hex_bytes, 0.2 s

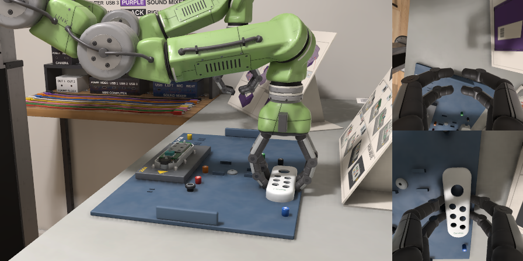R 158 308 823, 0 100 0, 97 0 -25, 44, tips 18 -30 146, 18 30 146, -18 30 147, -18 -30 146. L 106 223 1231, 0 100 -1, 100 0 5, 12, tips 18 14 130, 18 -14 130, -18 -15 131, -18 14 131. Base. Camera 331, 0 25 97, 100 1 0

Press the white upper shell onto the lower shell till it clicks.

800800800800800800C8880086E7D580076E7BC8007737BC80089B7BD800800800800800800E68800800800800800800800800800800800800800800800
